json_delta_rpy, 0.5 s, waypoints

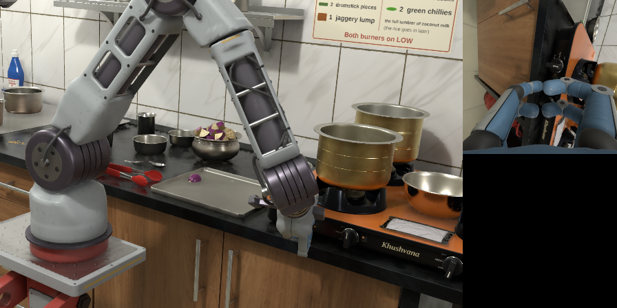R 536 -420 55, 74 19 -65, 62 17 76, 0, tips 0 -2 146, 18 12 110, -18 11 109, -18 -10 109. Camera -476 -845 509, 83 49 -27, 53 -85 6

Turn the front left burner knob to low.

{"arm": {"position": {"x": 28.0, "y": 10.2, "z": -9.9}, "thumb": {"thumb_x": 0.0, "thumb_y": 1.6, "thumb_z": 0.3}, "index": {"index_x": 0.0, "index_y": -1.1, "index_z": -1.3}, "middle": {"middle_x": 0.0, "middle_y": 0.2, "middle_z": -0.8}, "ring": {"ring_x": 0.0, "ring_y": -0.5, "ring_z": -1.3}}}
